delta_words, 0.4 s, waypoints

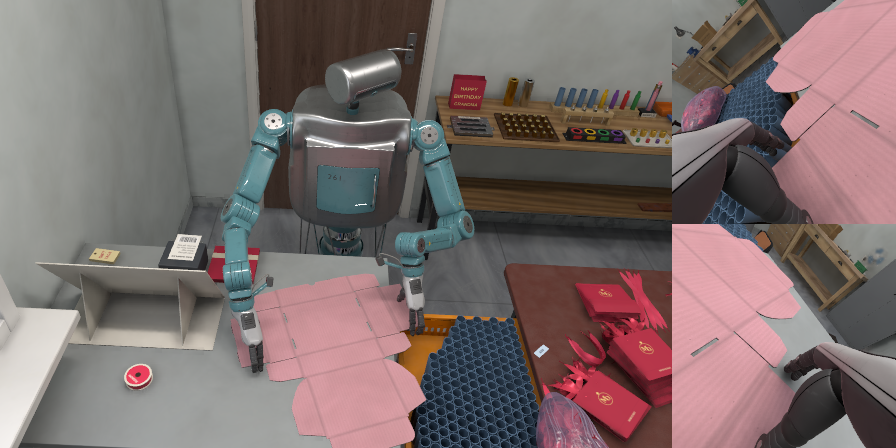R -162 1239 937, -3 99 12, 31 12 -94, 96, tips 15 -12 123, 21 106 124, 4 105 125. L 268 1242 1077, -4 99 13, -30 -13 94, 96, tips 15 12 123, 21 -106 124, 4 -106 125. Base. Camera 2041, 3 64 77, 100 -5 0

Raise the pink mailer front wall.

R right 6 down 3 away 21 tipaway 1 cw 1t500500500i500500500m500503501 L left 3 up 1 away 10 tipaway 0 B500500500
